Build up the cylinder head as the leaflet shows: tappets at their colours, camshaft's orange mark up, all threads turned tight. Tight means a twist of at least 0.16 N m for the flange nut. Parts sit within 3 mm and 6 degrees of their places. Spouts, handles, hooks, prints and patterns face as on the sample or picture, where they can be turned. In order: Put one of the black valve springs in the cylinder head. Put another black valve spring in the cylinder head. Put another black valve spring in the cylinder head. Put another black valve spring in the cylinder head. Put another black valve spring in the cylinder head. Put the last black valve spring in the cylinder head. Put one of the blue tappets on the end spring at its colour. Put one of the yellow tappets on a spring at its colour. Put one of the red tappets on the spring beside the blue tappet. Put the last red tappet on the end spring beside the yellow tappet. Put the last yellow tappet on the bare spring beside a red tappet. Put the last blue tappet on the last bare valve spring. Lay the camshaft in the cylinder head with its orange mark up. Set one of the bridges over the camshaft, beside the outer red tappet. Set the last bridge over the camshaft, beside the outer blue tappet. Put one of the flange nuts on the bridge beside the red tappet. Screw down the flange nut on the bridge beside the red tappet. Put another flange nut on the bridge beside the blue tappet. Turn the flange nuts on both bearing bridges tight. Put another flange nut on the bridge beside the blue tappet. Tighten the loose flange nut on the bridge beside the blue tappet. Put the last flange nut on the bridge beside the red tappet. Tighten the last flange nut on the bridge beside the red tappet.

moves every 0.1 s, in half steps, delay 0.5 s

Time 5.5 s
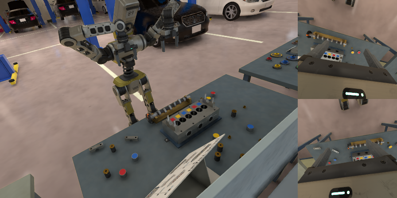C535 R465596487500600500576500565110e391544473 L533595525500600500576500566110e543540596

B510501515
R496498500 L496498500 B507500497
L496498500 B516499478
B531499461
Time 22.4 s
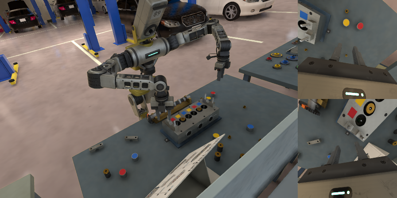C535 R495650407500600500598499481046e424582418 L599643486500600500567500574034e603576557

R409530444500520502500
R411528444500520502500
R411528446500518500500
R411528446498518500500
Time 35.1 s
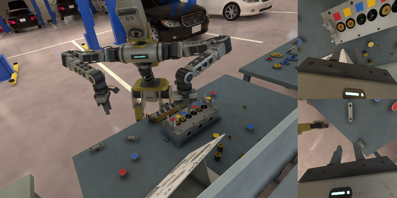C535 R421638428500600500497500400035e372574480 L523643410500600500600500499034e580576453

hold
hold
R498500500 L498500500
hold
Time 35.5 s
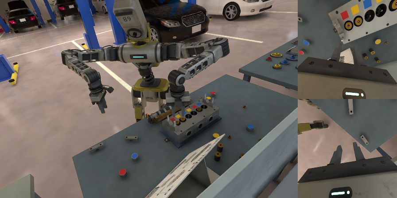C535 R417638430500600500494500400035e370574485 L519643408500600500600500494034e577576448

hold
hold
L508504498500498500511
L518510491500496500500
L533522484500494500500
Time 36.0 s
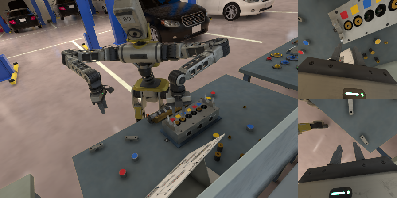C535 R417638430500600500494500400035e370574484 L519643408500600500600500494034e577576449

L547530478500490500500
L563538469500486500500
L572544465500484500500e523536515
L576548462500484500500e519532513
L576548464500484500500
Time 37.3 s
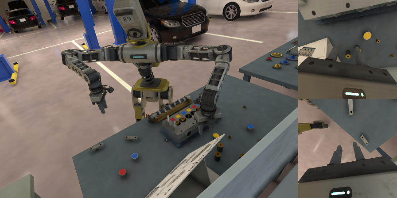C535 R417638430500600500494500400035e370574484 L554665391499600501598500521045e584588453

L510504494
hold
hold
L500500500
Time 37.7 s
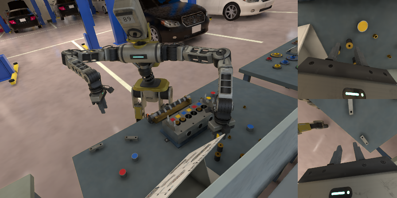C535 R417638430500600500494500400035e370574484 L566673386500600501595500530045e582591451

hold
hold
L500510500
L498522500
L498530500
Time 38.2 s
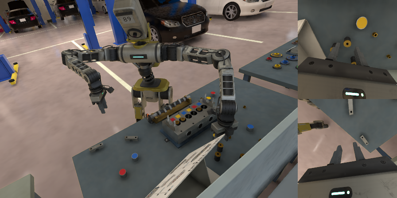C535 R417638430500600500494500400035e370574484 L567673385500600500595500531045e581592450

L500534502
L502530500
L500522500
L498512500
L500504500
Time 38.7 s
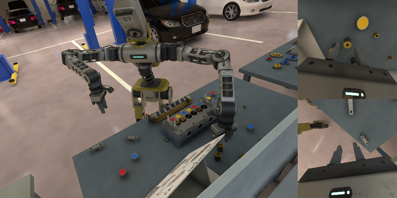C535 R417638430500600500494500400035e370574484 L567677385500600500595500531045e581593449

hold
hold
L500500500500500500460
L500500500500500500460
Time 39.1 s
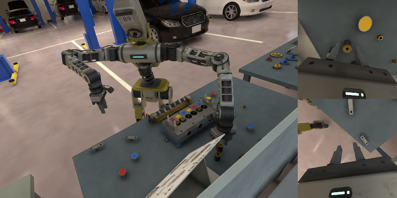C535 R417638430500600500494500400035e370574484 L567682385500600500595500531045e579595448

L500500500500500500460
L500500500500500500490
L500500500500500498490
L500500500500500498490
hold
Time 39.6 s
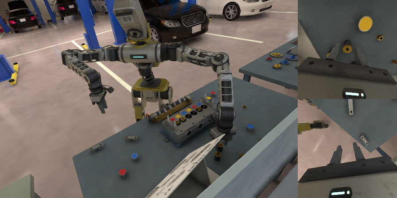C535 R417638430500600500494500400035e370574484 L567682385500600500595500531028e579595448

hold
hold
hold
L500488500
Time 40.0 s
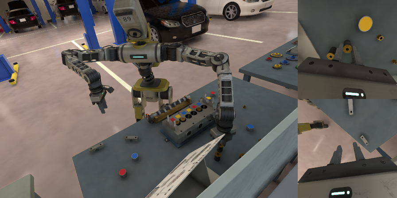C535 R417638430500600500494500400035e370574484 L567682385501600500595499531026e579595448

L500470502500502500500
L496444508
L491426520500506502500
L484424543500512500500
L475432565500518500500
L468446582500522500500
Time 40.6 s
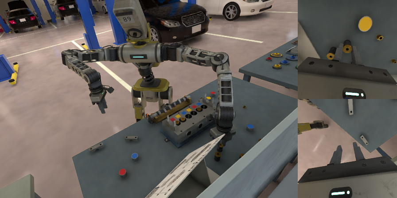C535 R417638430500600500494500400035e370574484 L567681385501600500595499531026e580594449

L464460590502526500500
L462468594502526500500
L463468596502526500500
L463468596502526500500
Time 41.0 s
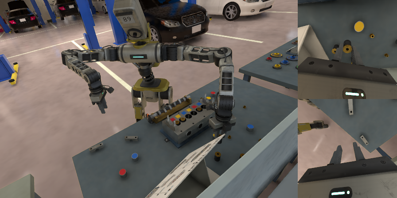C535 R417638430500600500494500400035e370574484 L564664394500600499598500522026e589590459

L462468594502526502500
L464472590502526500500
L468482582502524500500
L475506563502518500500
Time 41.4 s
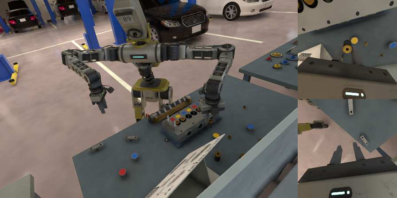C535 R417638430500600500494500400035e370574484 L557657411501600499600499506026e596593473

L484530543502512502500
L491538522
L496532508
L498518502
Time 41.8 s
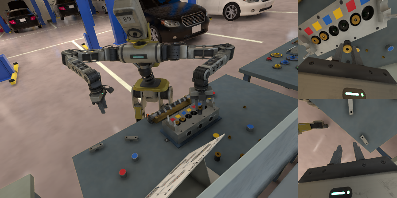C535 R417638430500600500494500400035e370574484 L549650431501600499599499486026e600597483

hold
hold
hold
hold
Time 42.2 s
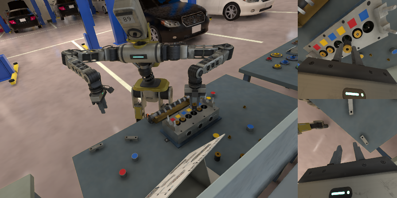C535 R417638430500600500494500400035e370574484 L546656439500600500598500479026e600597486

L500508500
L500516500
L500524502
L500530500
L500532500
L500532500
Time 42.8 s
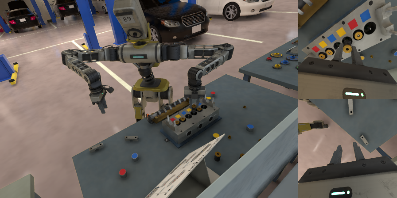C535 R417638430500600500494500400035e370574484 L546658439500600500598500479026e600597486

L500526500
L500520500
hold
L500502500
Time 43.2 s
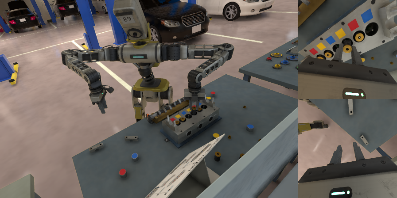C535 R417638430500600500494500400035e370574484 L546663439500600500598500479026e600597485

hold
hold
L500500500500500498510
L500500500500500498509
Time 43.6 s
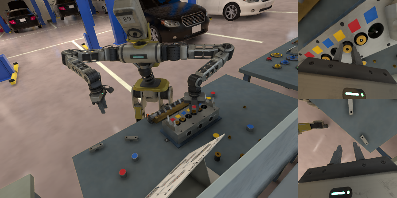C535 R417638430500600500494500400035e370574484 L546668439500600500598500479026e600596484

hold
hold
L500492500
L500480500e500508510
L500466498500498500500
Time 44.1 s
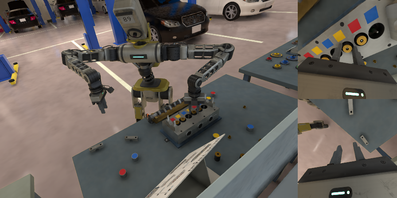C535 R417638430500600500494500400035e370574484 L546668439501600500598499479035e600596483

L502452496500494500500
L506456490502486500511
L511476481502476500500
L515496473504470500500
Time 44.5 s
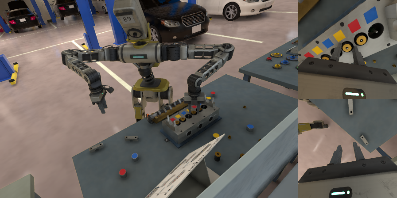C535 R417638430500600500494500400035e370574484 L546666439501600500598499479035e600597484

L517504473504466500500
L517506471502462500500
L517506471502462500500
L517506471502464502500
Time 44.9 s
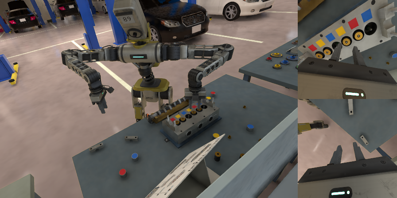C535 R417638430500600500494500400035e370574484 L547658436501600501599499490046e600597484

L517506471502464502500
L517506471502462500500
L515506471504462500500
L515508471502464502500
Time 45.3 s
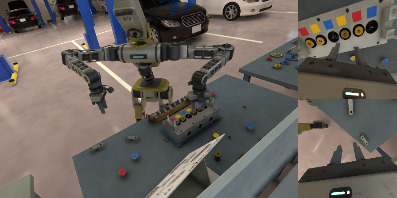C535 R417638430500600500494500400035e370574484 L551659430500600503599499517046e599596481

L517508471502464502500
L517506473502464502500
L515506471502464502500
L515506471502462502500
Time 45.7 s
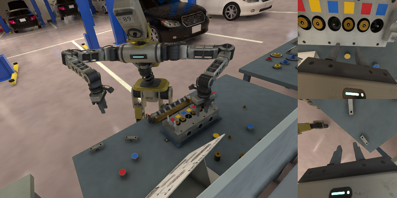C535 R417638430500600500494500400035e370574484 L554661424498600505590499544046e598595478

L517506471502464502500
L517506471502464502500
L517506471500464502500
L515506471500464502500
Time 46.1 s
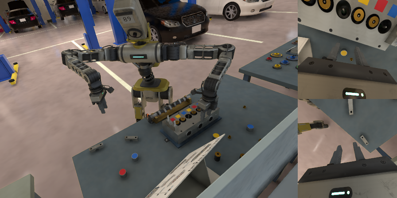C535 R417638430500600500494500400035e370574484 L558662418495600506574500567046e597594475

L517506471500462502500
L517506469500462502500
L515506469500464504500
L515506469500464504500
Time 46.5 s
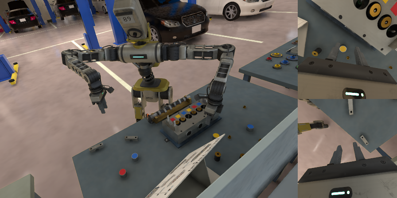C535 R417638430500600500494500400035e370574484 L561663411492599506553500585046e596594472

Re500502500 L517506471500464502500e491490484
L517506469500464502500
L517504469500462504500
L517508471500462504500
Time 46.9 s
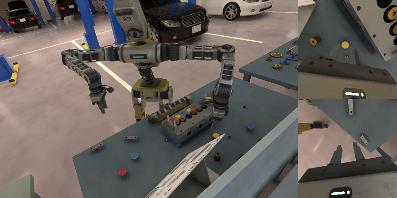C535 R417638430500600500494500400035e370574484 L565665405488599503527500596046e595593469

L517508469498464502500
L515506469498464502500
L515506469498464504500
L519506469500464502500
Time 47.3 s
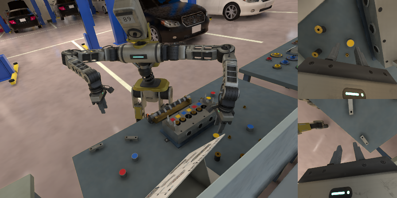C535 R417638430500600500494500400035e370574484 L568666398485599500499500600046e593592466

L519506469500462502500
L517506469498462502500
L517506469496464502500
L517506469498464502500
